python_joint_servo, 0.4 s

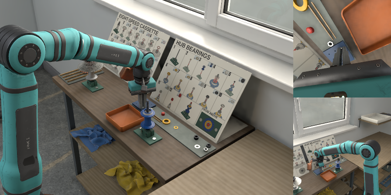R joints -12 5 113 0 62 -62, 650 128 26, 0 0 -100, -96 27 0, 4. Camera -57 -912 873, 48 69 -54, 82 -58 0
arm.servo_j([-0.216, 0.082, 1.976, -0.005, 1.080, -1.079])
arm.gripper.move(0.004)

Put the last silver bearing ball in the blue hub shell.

arm.servo_j([-0.217, 0.083, 1.976, -0.005, 1.081, -1.077])
arm.gripper.move(0.006)
